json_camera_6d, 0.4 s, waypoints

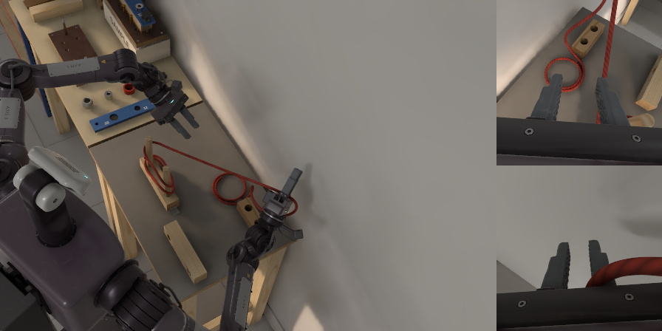R 133 22 1570, 48 -87 -8, 23 4 97, 20. L -172 -107 1715, 59 70 41, -48 71 -51, 36. Base. Camera 1663, 10 -54 -84
{"right": {"position": [0.133, 0.022, 1.570], "rotation": [0.847, 0.486, -0.215, 0.227, 0.035, 0.973], "gripper": 0.020}, "left": {"position": [-0.172, -0.107, 1.715], "rotation": [0.645, -0.108, -0.756, -0.483, 0.709, -0.514], "gripper": 0.036}, "base": [0.000, 0.000, 0.000]}

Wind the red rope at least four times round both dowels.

{"right": {"position": [0.167, 0.068, 1.553], "rotation": [0.834, 0.503, -0.227, 0.238, 0.042, 0.970], "gripper": 0.020}, "left": {"position": [-0.100, -0.056, 1.662], "rotation": [0.623, -0.105, -0.775, -0.511, 0.696, -0.505], "gripper": 0.036}, "base": [0.000, 0.000, 0.000]}
